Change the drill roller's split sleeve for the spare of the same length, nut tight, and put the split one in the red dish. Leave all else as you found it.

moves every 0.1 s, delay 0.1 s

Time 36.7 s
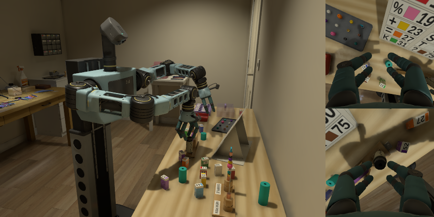C517 R533621529500600500416500445028t519479631i519522631m481522631r481478631e482568472 L570603583534594497491500400033t519525631i519475631m481475631r481525631e510552649

R498499499500498499500t500502498i500497498m500498498r500502498
R498500498500493500500t500505496i500490495m500494496r500506496
R497500497500485500500t500510495i500484493m500490494r500511494
R496499496500473500500t500510496i500485494r500510495
R494499494500460500500t500511496i500484494m500492497r500508497
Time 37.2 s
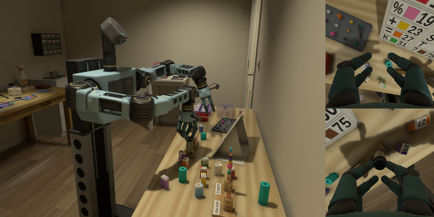C517 R532621528500600500423500436019t519483631i519518631m481507627r481493627e481568470 L570603583534594497491500400033t519525631i519475631m481475631r481525631e510552649

R494499492500448500500r500505498
R495499490500440500500
R496499489500435500500
R498498489500433500500
R500498489500433500500
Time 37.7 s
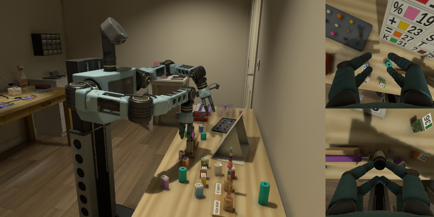C517 R531621524500600500497500400018t519483631i519518631m481506627r481494627e480566466 L570603583534594497491500400033t519525631i519475631m481475631r481525631e510552649

R502498490500433499500
R504499491500433499500
R506499492500432500500
R507499494500432500500
R508499496500432500500
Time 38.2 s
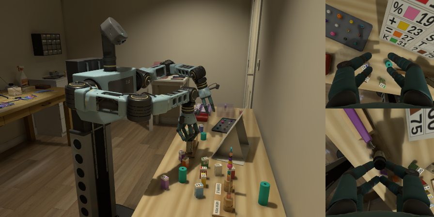C517 R533621521500600500584500446018t519483631i519518631m481506627r481494627e480565465 L570603583534594497491500400033t519525631i519475631m481475631r481525631e510552649

R509499498500433499500
R509499500500434499500
R508498501500442500500
R506496502499452500500
R503496502499470500500
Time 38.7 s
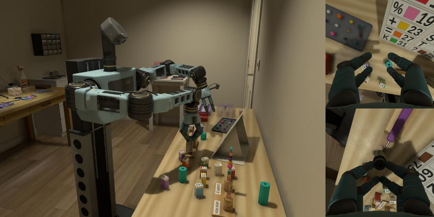C517 R537620520500600500592500539018t519483630i519518631m481506627r481494627e481563468 L570603583534594497491500400033t519525631i519475631m481475631r481525631e510552649

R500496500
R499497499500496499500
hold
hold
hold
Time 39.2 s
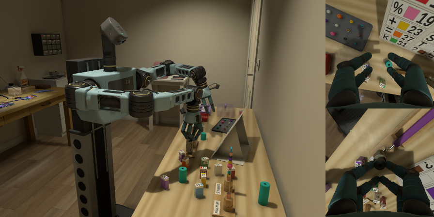C517 R538619520500600500583500556018t519483630i519518631m481506627r481494627e481563468 L570603583534594497491500400033t519525631i519475631m481475631r481525631e510552649

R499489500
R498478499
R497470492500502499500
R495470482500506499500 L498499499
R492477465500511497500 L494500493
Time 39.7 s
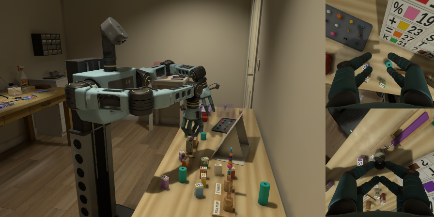C517 R538613520501600500584499555018t519483630i519518631m481506627r481494627e481560467 L570603583534594497491500400033t519525631i519475631m481475631r481525631e510552649

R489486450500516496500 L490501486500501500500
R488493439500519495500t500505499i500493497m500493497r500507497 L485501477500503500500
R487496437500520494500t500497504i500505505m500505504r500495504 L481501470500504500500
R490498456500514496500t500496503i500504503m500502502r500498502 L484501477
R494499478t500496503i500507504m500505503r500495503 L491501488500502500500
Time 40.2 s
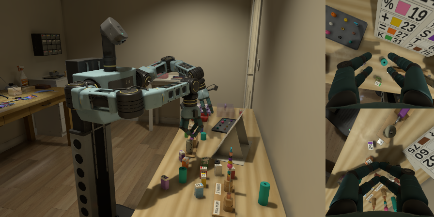C517 R534607499508600499594493534000t519492629i519506627m481507628r481493628e472557449 L566604576534594496488500401033t519525631i519475631m481475631r481525631e512544645

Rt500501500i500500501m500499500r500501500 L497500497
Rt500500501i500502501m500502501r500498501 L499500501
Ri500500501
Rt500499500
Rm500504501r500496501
